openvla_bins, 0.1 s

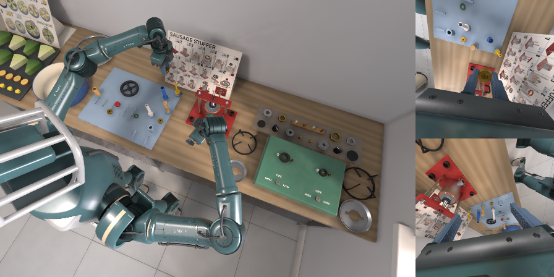R -39 -33 820, -28 2 96, -62 76 -20, 110. L -190 -315 925, -2 37 93, 37 -86 35, 28. Base. Camera 1081, 2 -36 -93

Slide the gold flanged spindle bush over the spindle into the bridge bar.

128 128 128 128 128 128 255 128 128 128 128 128 128 0 132 114 128
